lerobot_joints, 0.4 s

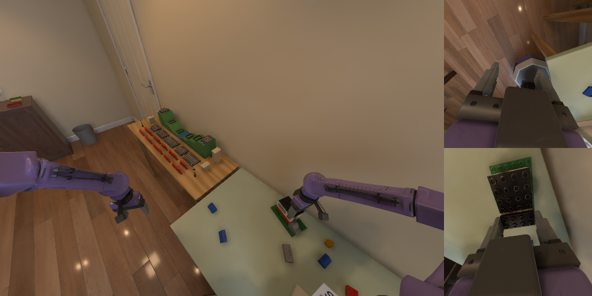R joints 125 71 25 110 -73 -66 34, 422 -390 104, 0 0 -100, 31 -95 0, 63. L joints 134 22 2 106 -25 -36 29, 474 324 141, 0 0 -100, 9 -100 0, 73. Torso joints 825. Base. Camera 134 -9 770, 75 -8 -65, -11 -99 0
{"right_j1.pos": 124.7, "right_j2.pos": 70.9, "right_j3.pos": 24.5, "right_j4.pos": 110.2, "right_j5.pos": -72.7, "right_j6.pos": -66.0, "right_j7.pos": 33.5, "right_grip.pos": 67, "left_j1.pos": 133.9, "left_j2.pos": 22.4, "left_j3.pos": 1.5, "left_j4.pos": 105.6, "left_j5.pos": -24.6, "left_j6.pos": -35.6, "left_j7.pos": 28.9, "left_grip.pos": 78, "t1.pos": 824.8, "forward.pos": 0.0, "left.pos": 0.0, "turn_left.pos": 0.0}

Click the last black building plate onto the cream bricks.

{"right_j1.pos": 122.9, "right_j2.pos": 69.5, "right_j3.pos": 24.9, "right_j4.pos": 109.2, "right_j5.pos": -73.0, "right_j6.pos": -64.1, "right_j7.pos": 33.1, "right_grip.pos": 56, "left_j1.pos": 133.8, "left_j2.pos": 22.3, "left_j3.pos": 1.6, "left_j4.pos": 105.5, "left_j5.pos": -24.6, "left_j6.pos": -35.7, "left_j7.pos": 28.9, "left_grip.pos": 78, "t1.pos": 824.8, "forward.pos": 0.0, "left.pos": 0.0, "turn_left.pos": 0.0}
